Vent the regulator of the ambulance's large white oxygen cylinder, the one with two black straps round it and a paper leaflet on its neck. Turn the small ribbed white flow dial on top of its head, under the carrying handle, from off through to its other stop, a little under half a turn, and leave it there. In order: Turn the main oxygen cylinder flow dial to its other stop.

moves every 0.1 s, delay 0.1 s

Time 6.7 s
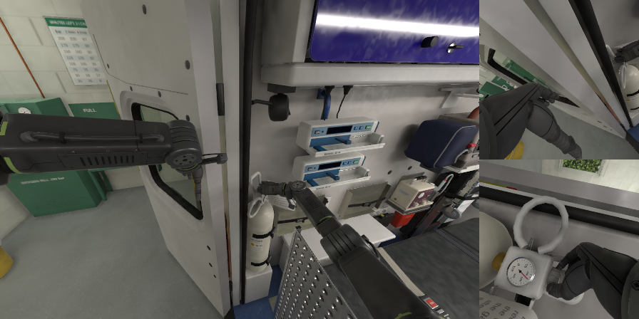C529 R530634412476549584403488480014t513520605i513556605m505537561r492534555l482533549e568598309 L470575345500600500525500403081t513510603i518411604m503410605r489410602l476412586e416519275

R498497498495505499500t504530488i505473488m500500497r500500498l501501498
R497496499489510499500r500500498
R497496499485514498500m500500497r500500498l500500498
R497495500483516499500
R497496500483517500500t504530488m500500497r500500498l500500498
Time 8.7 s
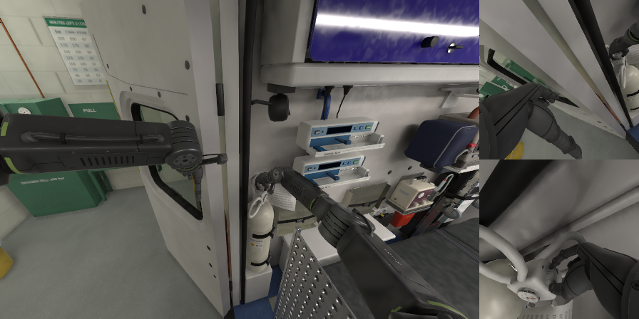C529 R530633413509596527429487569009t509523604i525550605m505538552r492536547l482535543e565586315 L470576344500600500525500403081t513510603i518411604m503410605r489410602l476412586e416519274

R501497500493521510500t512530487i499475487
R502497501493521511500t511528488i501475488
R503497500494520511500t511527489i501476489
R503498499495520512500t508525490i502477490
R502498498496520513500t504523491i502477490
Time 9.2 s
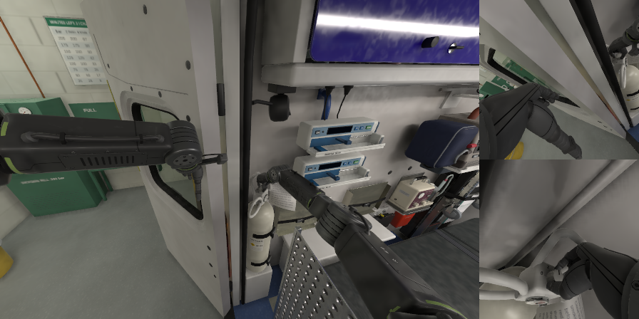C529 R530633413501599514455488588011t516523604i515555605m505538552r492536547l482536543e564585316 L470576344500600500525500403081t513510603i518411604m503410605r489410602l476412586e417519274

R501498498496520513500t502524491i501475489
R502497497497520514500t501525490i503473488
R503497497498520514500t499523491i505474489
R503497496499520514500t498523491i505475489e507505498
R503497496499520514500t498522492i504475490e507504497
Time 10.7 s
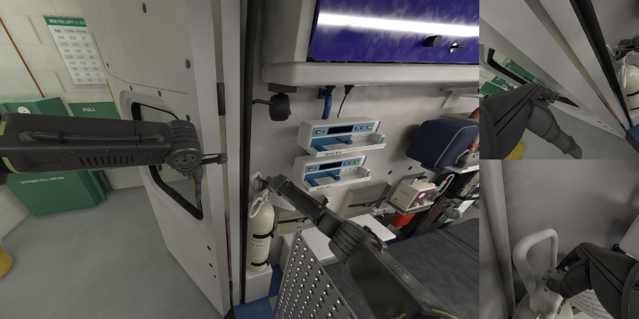C529 R530633412458585533544487589010t516525604i512556605m505538552r492536547l481536543e573596308 L470576344500600500525500403081t513510603i518411604m503410605r489410602l476412586e417518273

R503499493509519513500t499516495
R503500493510519512500t499517494i503477491
R502500492511519512500t499520493i503474489e490518491
R502500492512519512500
R501500492513518511500t499523491i502471486
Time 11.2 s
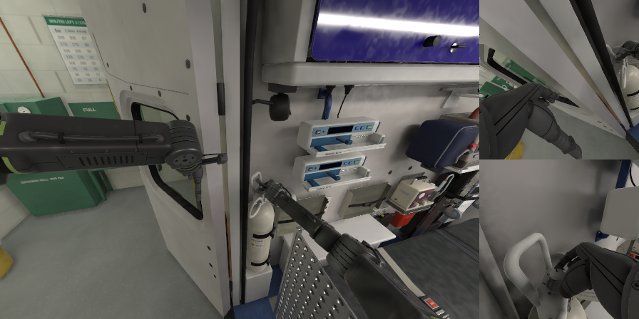C529 R531633412455571554568488572010t516525604i516556606m505538552r492536547l481536543e571604304 L470576344500600500525500403081t513510603i518411604m503410605r489410602l476412586e417518273

R501500493513517510500i502470485
R501499493509512506500t500524491
R501499493505507503500i504471486
Rt500523491i505473488
R502499493t500521492i504474489
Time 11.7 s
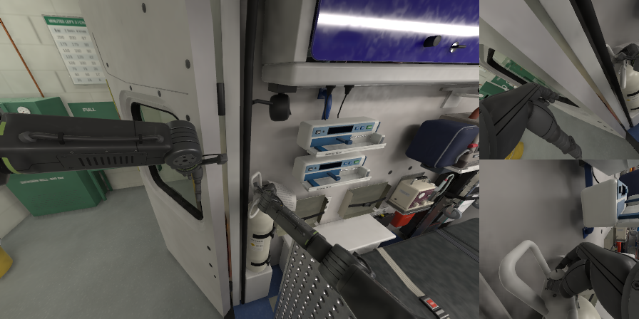C529 R530633412460556573583488555010t515525604i513556605m505538552r492536547l481536543e566609301 L470576344500600500525500403081t513510603i518411604m503410605r489410602l476412586e417518273

Rt500519493i504476490
Rt500517494i504477491
Rt499509497i500488496
R501499494501501500500t499500500i498500500
Rt499499500i499501500
R501499494501502501500t499499500i499501500
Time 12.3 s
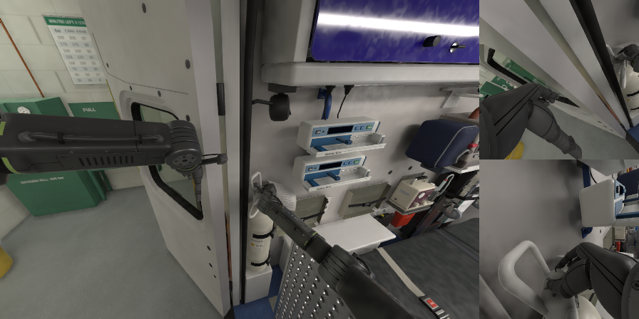C529 R530633412461556573583488554011t515524604i514558606m505538552r492536547l481536543e565610300 L470576344500600500525500403081t513510603i518411604m503410605r489410602l476412586e417518273

R501500496501502501500t499498500i499500500
R500501498501502501500t500498499i500501499
R500499497t499491500i500507499m500499504r500499503l501498502 L499500500
R502495493t498490500i500509499m500500505l500499502
R505490487500498498500t499495501i500503500m500500505r500497504l500498505
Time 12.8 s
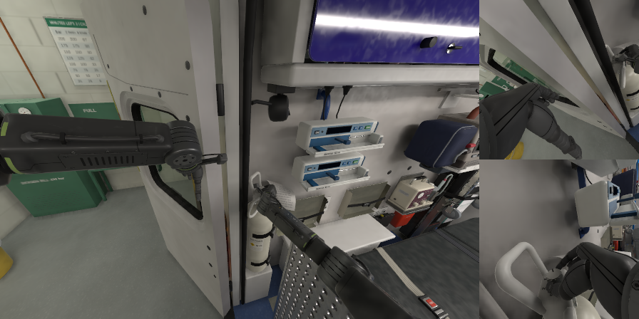C529 R531634412462554575585488552017t515520604i513561605m505537553r492536547l482535543e564611301 L470576345500600500525500403081t513510603i518411604m503410605r489410602l476412586e416519275

R508485483498494494500t499494500i500505500m500500505r500499504l500500503
R511478477497490490500t499491500i500508500m500500504
R514468470496487488500t499490500i500509500m500499504r500500502l500500501e547486492 L500499498
R515460464495486487500r500500502l500500501
R515455461494486487500
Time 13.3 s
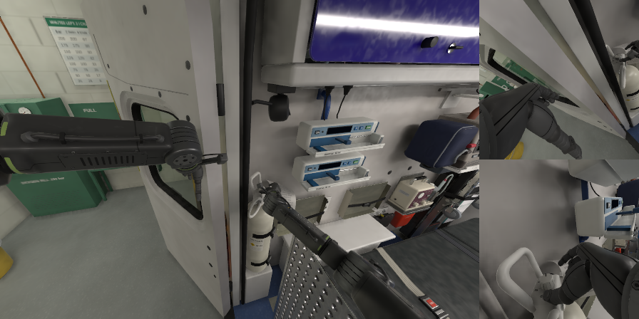C529 R534627405461559570579482559036t513507605i513573605m505537561r492534552l482534547e576610297 L470576345500600500525500403081t513510603i518411604m503410605r489410602l476412586e416519275

R513455463494486487500r500500503l501499503
R511459468495486487500l501499502
R507469477496488490500
R503482487
R501492494
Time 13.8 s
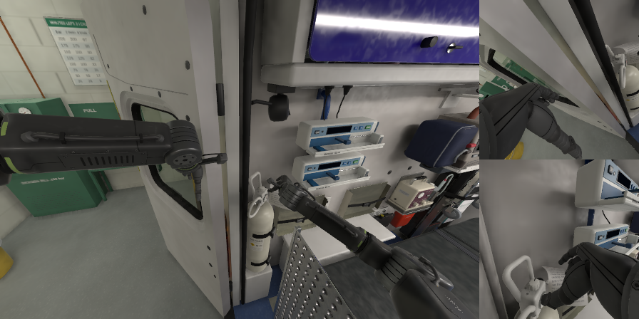C529 R539611391460571558562474574040t513503605i513575605m505536562r492533556l482533550e594599294 L470575345500600500525500403081t513510603i518411604m503410605r489410602l476412586e416519275

R500497498499499499500
hold
R499499498
hold
hold
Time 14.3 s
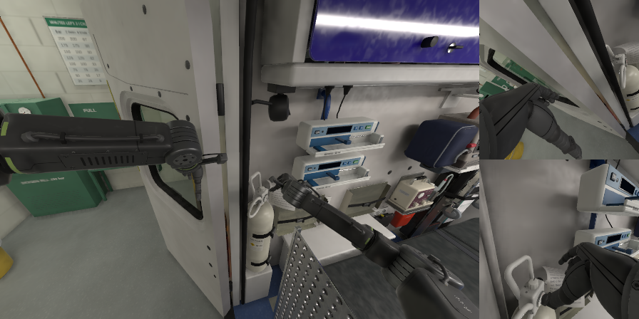C529 R540609389460573555559474576040t513503605i513575605m505536562r492534556l482533550e596597293 L470575345500600500525500403081t513510603i518411604m503410605r489410602l476412586e416519275

hold
hold
hold
hold
hold
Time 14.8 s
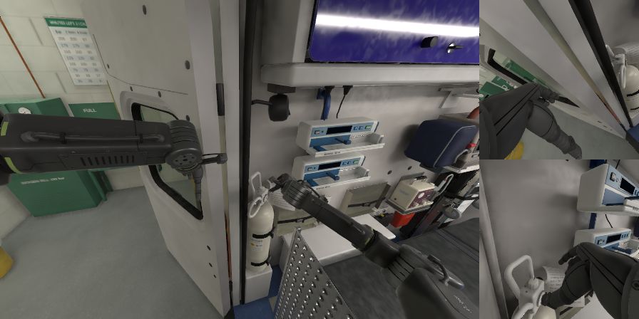C529 R540609389460573555559474576040t513503605i513575605m505536562r492534556l482533550e596598293 L470575345500600500525500403081t513510603i518411604m503410605r489410602l476412586e416519275

hold
hold
hold
hold
hold
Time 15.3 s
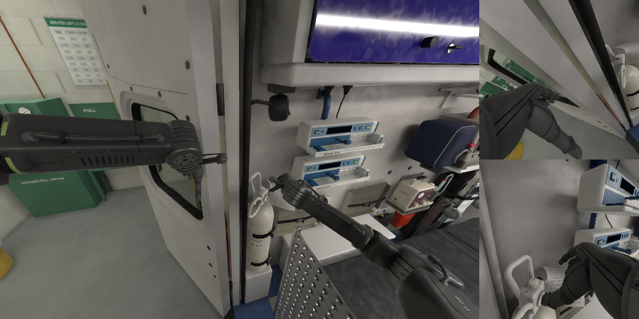C529 R540609389460573555559474576040t513503605i513575605m505536562r492534556l482533550e596598293 L470575345500600500525500403081t513510603i518411604m503410605r489410602l476412586e416519275

done
